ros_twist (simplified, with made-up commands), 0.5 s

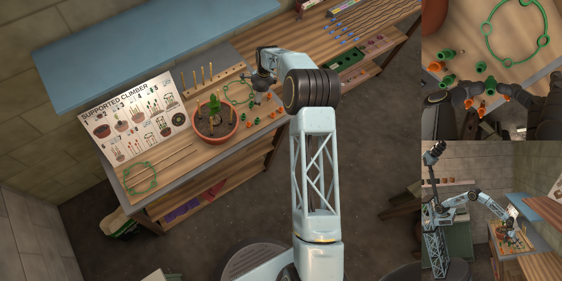R 823 -337 923, 1 0 -100, 78 -63 0, 20, tips 0 -25 158, 30 120 161, 0 19 159, -30 119 162. Base. Camera 209 182 2051, 40 -16 -90, -44 -90 -3

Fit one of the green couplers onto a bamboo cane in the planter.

twist: {linear: {x: -0.009, y: 0.123, z: 0.192}, angular: {x: 0.00, y: 0.00, z: 0.00}}
gripper: {position: 0.005}
thumb: {thumb_x: 0.000, thumb_y: 0.009, thumb_z: -0.002}
index: {index_x: 0.000, index_y: -0.015, index_z: 0.010}
middle: {middle_x: 0.000, middle_y: -0.012, middle_z: -0.005}
ring: {ring_x: 0.000, ring_y: -0.011, ring_z: 0.008}
cmd_vel: {linear: {x: 0.000, y: 0.000}, angular: {z: 0.000}}
